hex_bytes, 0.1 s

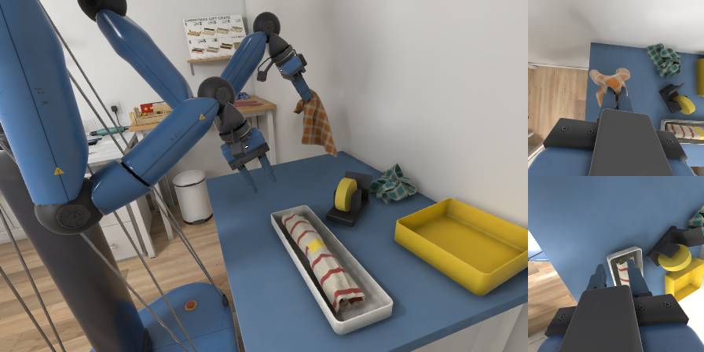R -32 283 576, 32 94 9, 91 -33 26, 40. L 119 138 862, 48 87 12, 21 2 -98, 9. Base. Camera 397, -4 42 91, 100 10 0

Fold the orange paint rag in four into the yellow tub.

8008008008008008009367D9816751804859801F08800800800
